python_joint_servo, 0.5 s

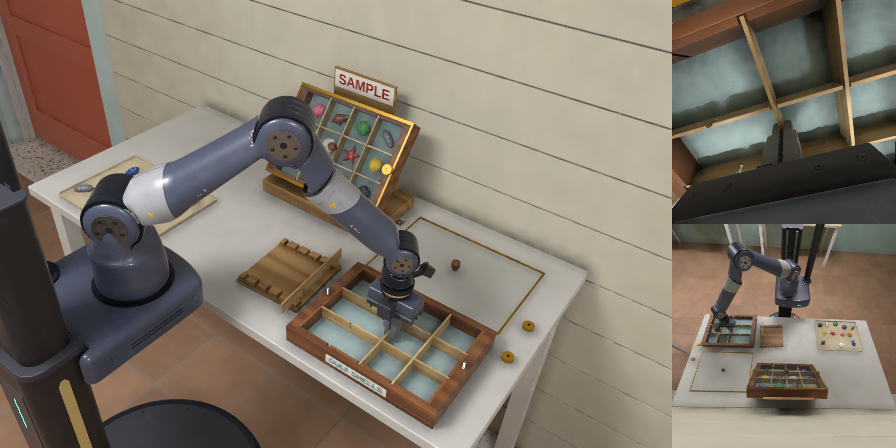R joints 54 64 70 0 45 -54, 375 -434 834, 0 0 -100, 1 -100 0, 3. Torso joints 575. Base. Camera -460 -880 1840, 64 47 -61, 61 -79 3
arm.servo_j([0.943, 1.123, 1.222, -0.004, 0.793, -0.951])
arm.gripper.move(0.003)
torso.move(0.575)
base.move(0.000, 0.000, 0.000)

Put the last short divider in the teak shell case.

arm.servo_j([0.943, 1.105, 1.225, -0.004, 0.808, -0.951])
arm.gripper.move(0.016)
